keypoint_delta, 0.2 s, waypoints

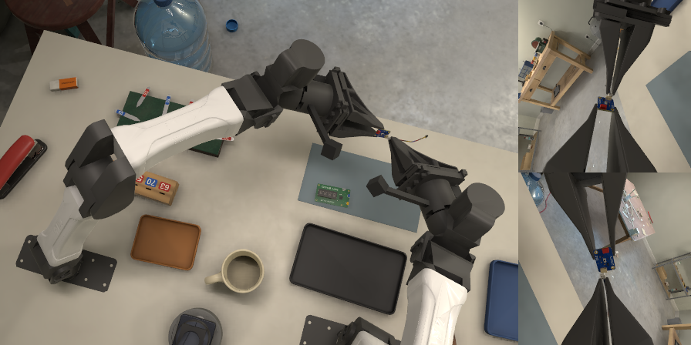R 246 741 244, -12 36 92, 35 -86 38, 4. L 211 730 266, 93 36 -6, -35 85 -38, 17. Camera 943, 1 97 25, 100 -1 0

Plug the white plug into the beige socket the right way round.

R499499500502496501499504498 L499500499504491502497508494
